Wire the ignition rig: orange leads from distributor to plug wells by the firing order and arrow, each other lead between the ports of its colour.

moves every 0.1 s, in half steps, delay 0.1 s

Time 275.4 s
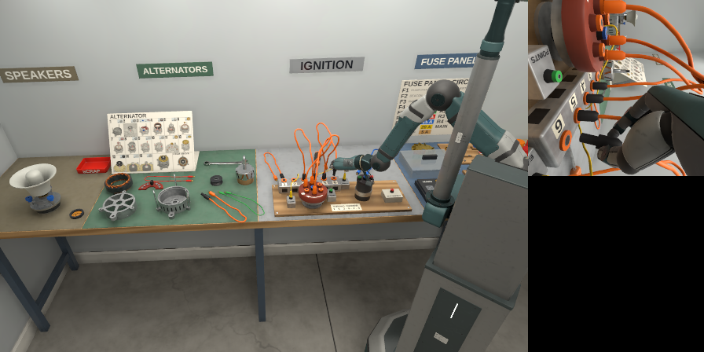C535 R577725583485565574403478500005t516532624i516559625m507545562e643614522

R502508501509496495500
R502514501515492492500
R500518500512494493500
R501516498509496495500
R501508498
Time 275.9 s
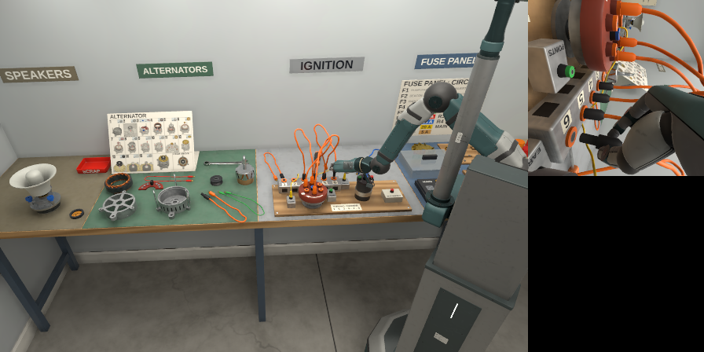C535 R578727584485560578402482495005t516532624i516559625m507545562e642617523

hold
hold
hold
hold
hold
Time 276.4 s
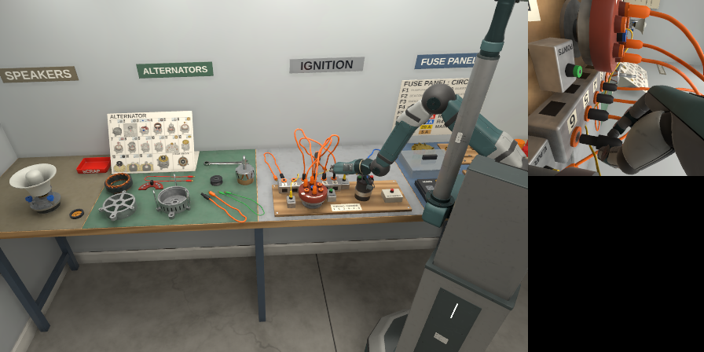C535 R578728584485559579402483494005t516532624i516559625m507545562e641618524

hold
hold
hold
hold
hold
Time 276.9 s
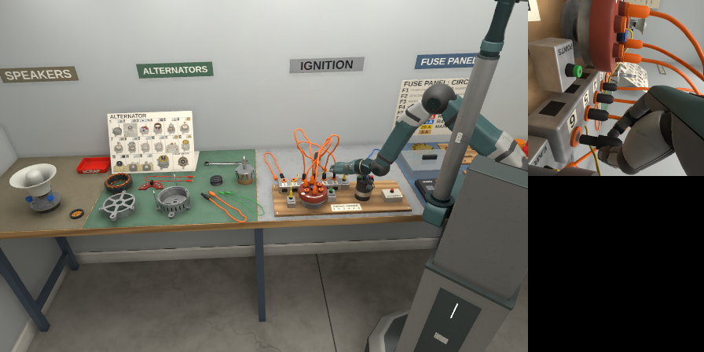C535 R578728584485559579402483494005t516532624i516559625m507545562e641618524

hold
hold
hold
R499502497
R499506497
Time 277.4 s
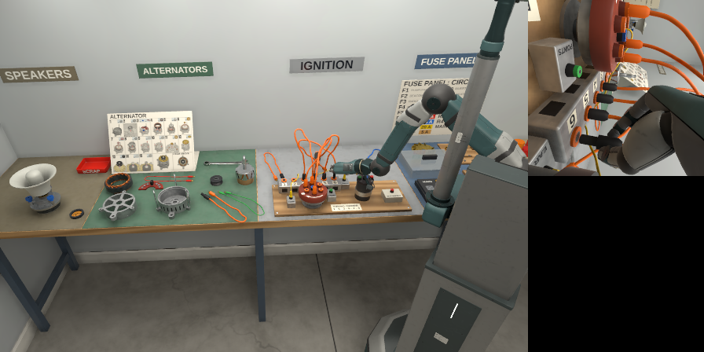C535 R578728584485559579402483494005t516532624i516559625m507545562e641618524

R499506497
R501504498
R500504500
R500506500
R498508499500500500500
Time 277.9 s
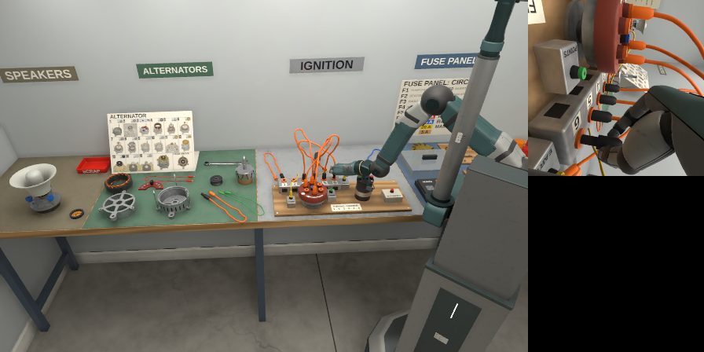C535 R577730583485559579402483493005t516532624i516559625m507545562e641619524

R498508499
R501506498
R502506496
R504508497
R504508500t501517495i503482493
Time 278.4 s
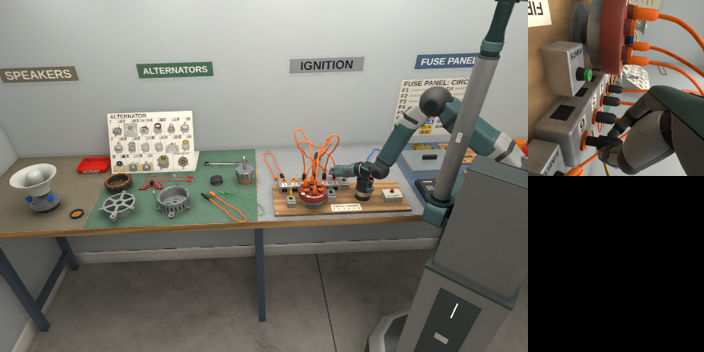C535 R577732583484559579402483493005t515532624i516560625m507545562e640620524

R505510503t502520493i504479491
R504512502t502523492i505476490
R502510501t502526490i505473488
R500510500t503529488i506470485
Rt504531486i507467483
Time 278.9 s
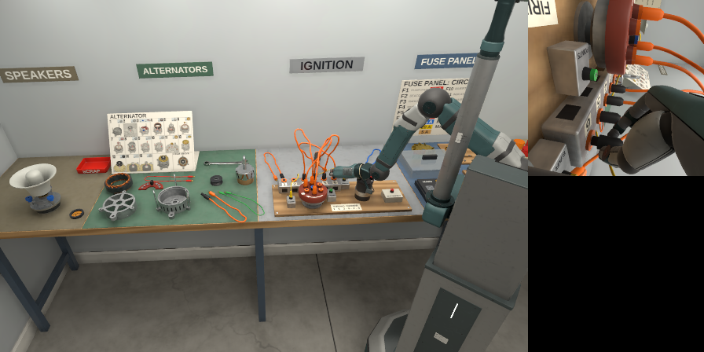C535 R578733583484559580402483493004t515533624i516560625m507545562e639622525

R503508499
hold
hold
R503506499
hold
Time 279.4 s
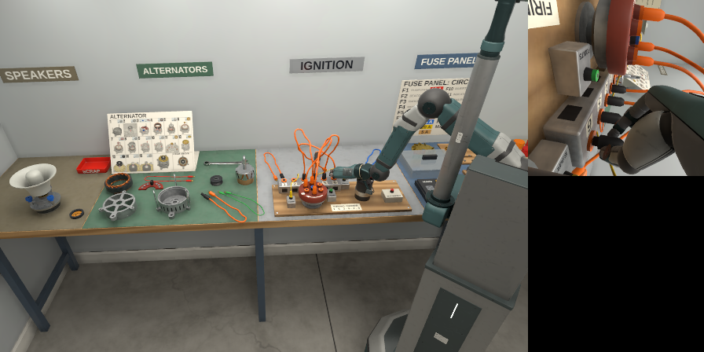C535 R578734583484558580402483493004t514534624i516560625m507545562e639622525

hold
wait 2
Rt505529487i507469484
R502504501t502514495i503484494
R500500500t500499500i500501500
Rt500498500i500502500
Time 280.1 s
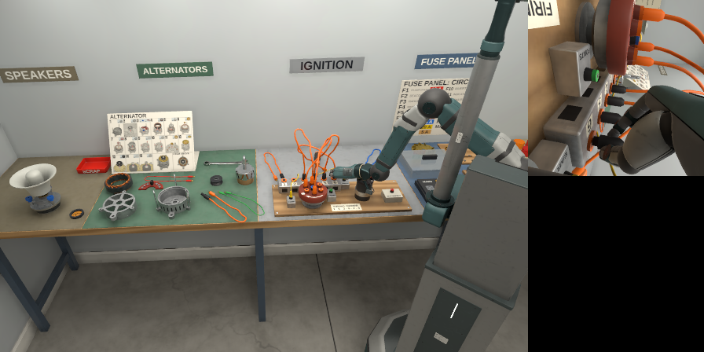C535 R578734583484559580402483493004t514534624i516560625m507545562e639622525

R499500502498500499500t500496500i500504500
R500490504483506498500t500496500i500504500
R497480505466512497500
R497474505458516495500m500500502
R497476505461518494500m500499506
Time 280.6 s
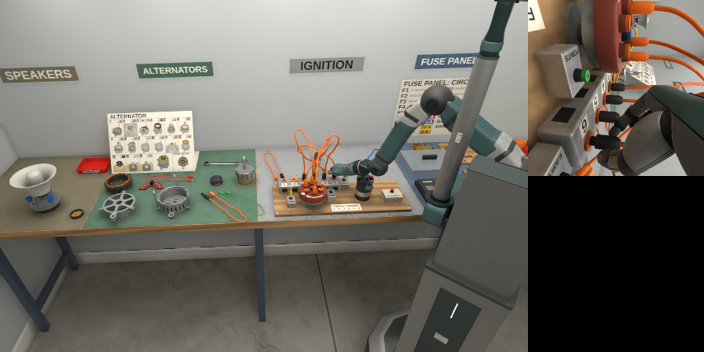C535 R577732584489569572401484500012t514529624i515565626m507545562e641618524

R498486504475512497500t501500500
R500496500
Rm500498504
Rm499499504
Rm499499504
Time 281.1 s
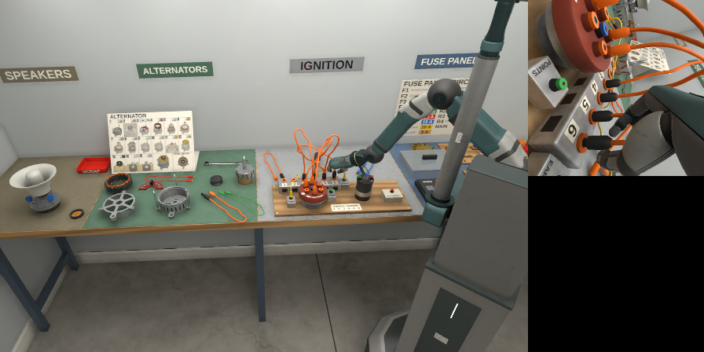C535 R577729584497581558401488512012t515528624i515566626m507543569e644613522

hold
Rt500504501i500494500m500501503
R498498499
R498498499501498498500t500504500i500493499
Rt500506500i501493500
Rt500501500i501494500
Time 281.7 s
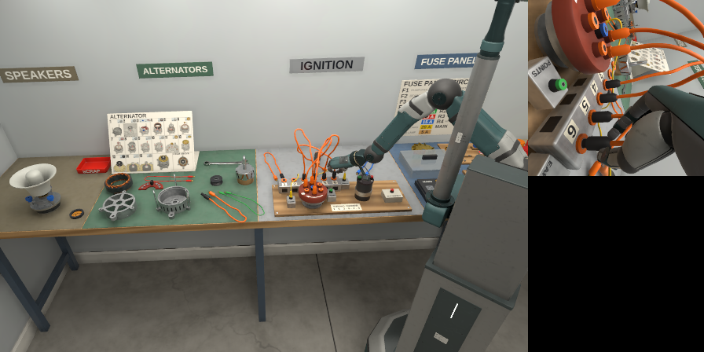C535 R577729584497581558401488511006t515531625i516561626m506544574e644613522

Rt501513496i502488496m500500499
Rt503525490i504477489m500500497
Rt504534484i506469483
R503504499i506470483m500500497
R504510497t505535482i506467480m500500497
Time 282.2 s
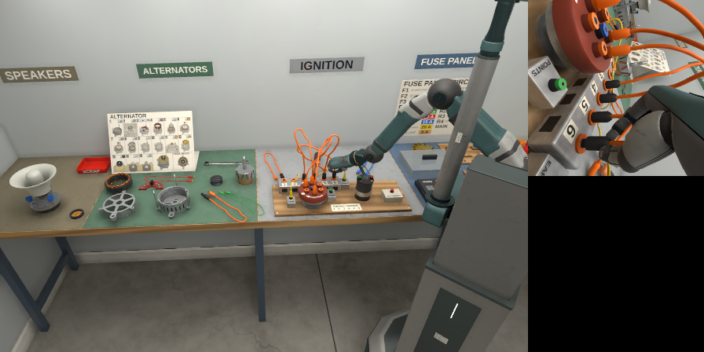C535 R577729584497581558401488511001t515534624i517557625m506544572e644613522

R505514498t507538480i508463477m500500497
R507518499t508539478i509462475m500500497
R506522496m500500497
R506524496498500499500m500500497
R506526496
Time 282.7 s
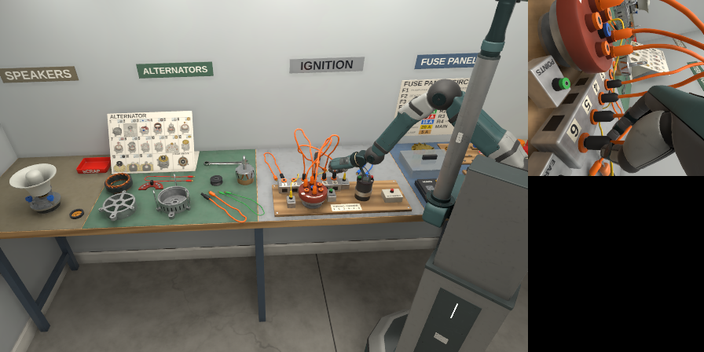C535 R578730583496581559401487511000t514536623i516558625m506544568e644614523

R508528497t508537479m500500497
R510526498t507538478m500500497
R512522497
R512522494
hold
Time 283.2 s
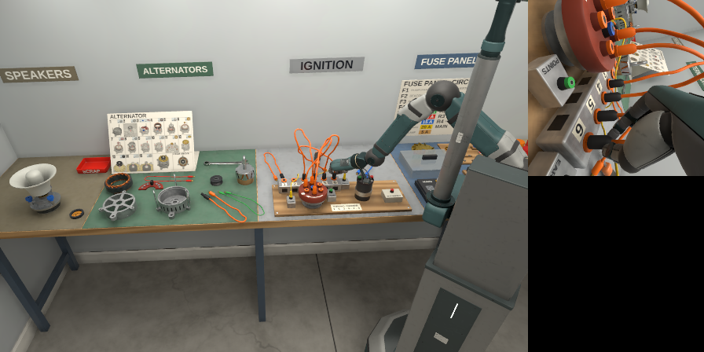C535 R578731583495580560402486511000t513538623i516560625m506544564e643615523

R509522495
hold
R506522496
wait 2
R503510499t506528487i507468484m500501499
R500502500t502510496i502488496m500501500
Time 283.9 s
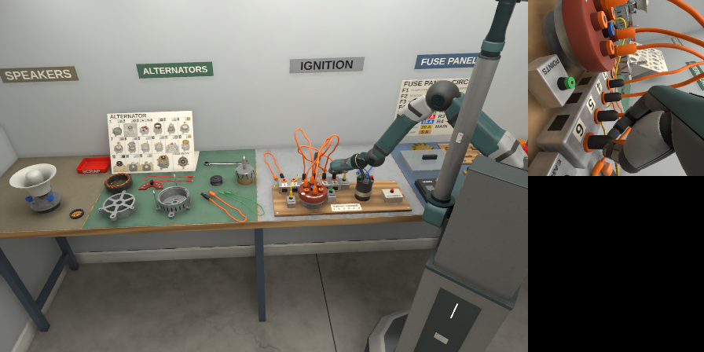C535 R578732583495580560402486511000t512538622i516560625m506544563e643615523

R500500500t500499500i500501500m500499500
Rt499498500i499504500m500499501
Rt500496500i500505500
Rt501491501i500508500m500501504
Rt503490501m500500504
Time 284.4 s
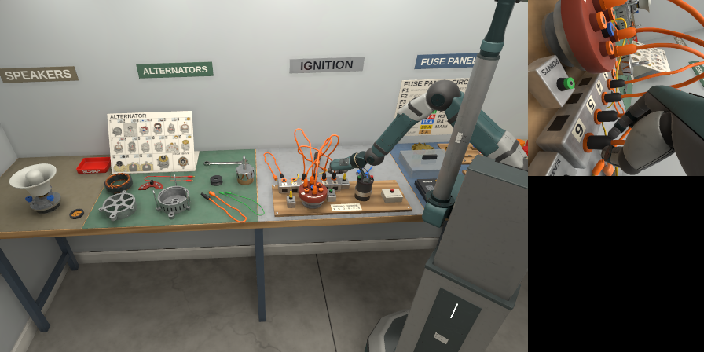C535 R578731583496581558401488511004t512535623i515563625m507544564e643614523

Rt502494501i500502500m500499508
R501498498t502500501m500499508
R503486490t502509499i501491498m500500505
R503474479500498500500t501502500i500497500m500501503
R503466470500496500500t501511497i501490497m500501500
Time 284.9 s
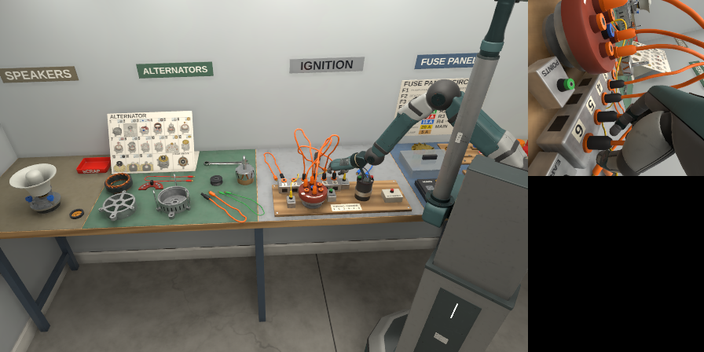C535 R578730582496581558401488511011t515529624i516566625m507543573e644613522

R509464471502496501500t499497501i499502501m500500501
R538468490506498496500
R569478513510502494500
R580494550503512495500t500497500
R574510582493524497500
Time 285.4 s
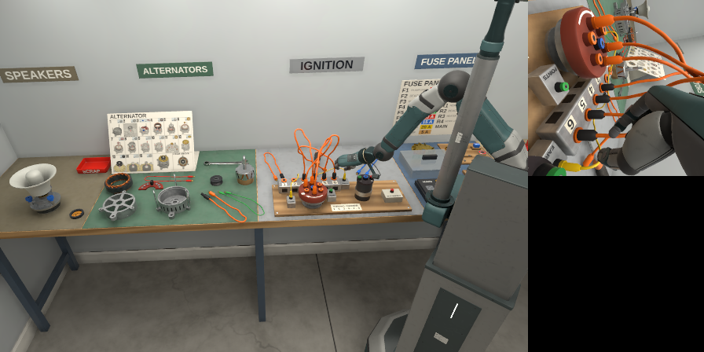C535 R586722579497579562401490508009t515530625i515565625m507543574e650605518

R566528598480532499500
R564544598472538502500
R562552592470538503500
R560556587472538502500
R554550573477532502500
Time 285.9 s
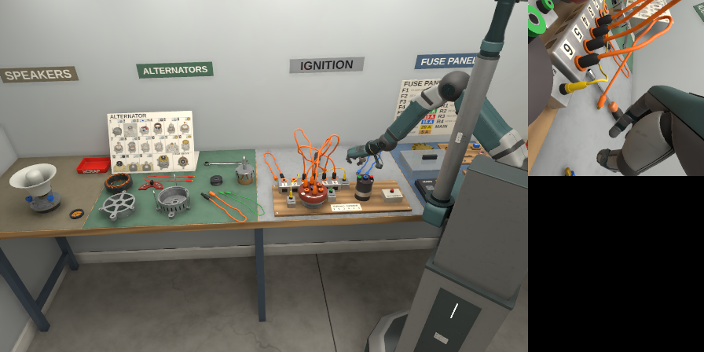C535 R605731602514589544408495539011t515529624i515565626m507543574e656611531

R543540554483524503500
R524522529493514501500
R509506509
R504500502500500500500
hold
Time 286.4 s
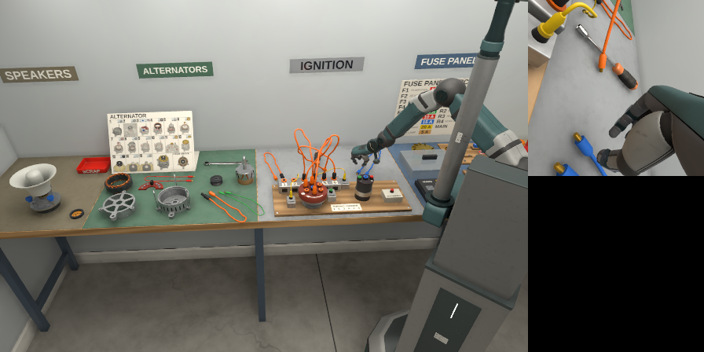C535 R613740614519594529417500556011t515529624i515565626m507543574e658619540

hold
R501522498
R501542498
R500544500
R500536500
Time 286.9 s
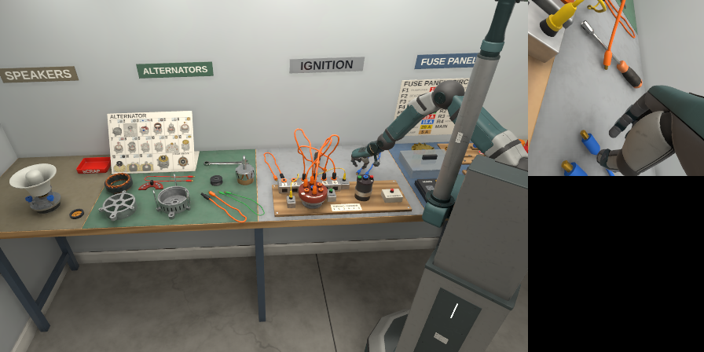C535 R614744614519594529417500556011t515529624i515565626m507543574e657623541

R500526500
R500518500
R501512498
hold
hold
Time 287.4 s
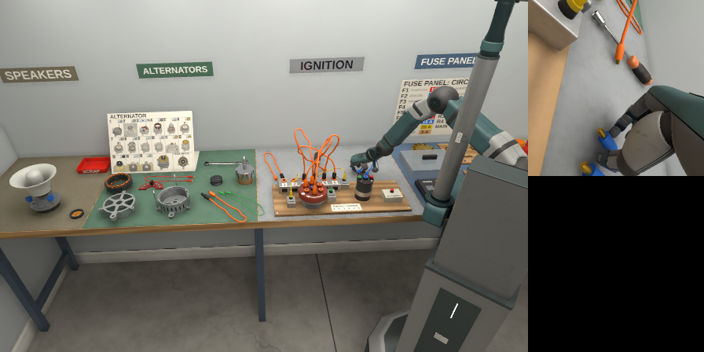C535 R614751614519594529417500555011t515529624i515565625m507543574e656628543

Rt500505500i501495500
hold
Ri501494500
Rt500504500i501493499
R500502500t500499500i501493499
